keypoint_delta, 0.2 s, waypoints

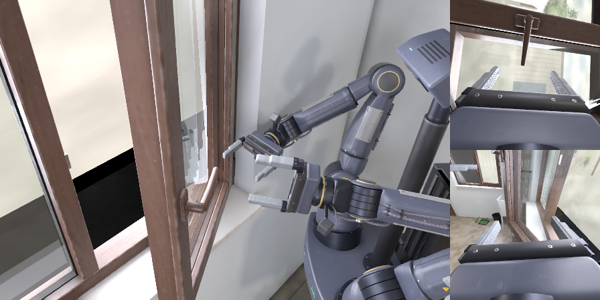R 57 708 856, -67 8 -73, -74 -15 66, 110. L 76 556 622, -98 -8 16, 7 -99 -7, 110. Camera 1921, 1 61 79, 100 -1 0

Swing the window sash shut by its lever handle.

L501505505500498500497499487
